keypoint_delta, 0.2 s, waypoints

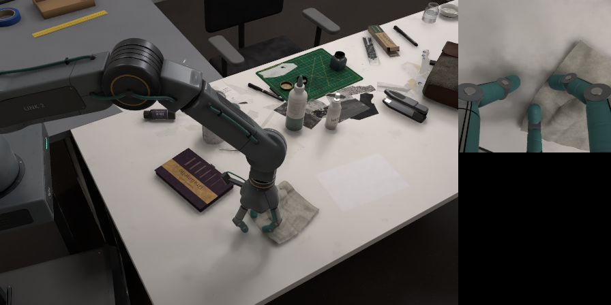R 67 926 661, -5 100 -3, 85 6 53, 41, tips 0 -29 147, 25 14 146, -25 14 146. Camera 1683, 0 71 70, 100 0 0

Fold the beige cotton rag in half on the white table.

R500502500496499496503500501t500500500i501501501m499501501
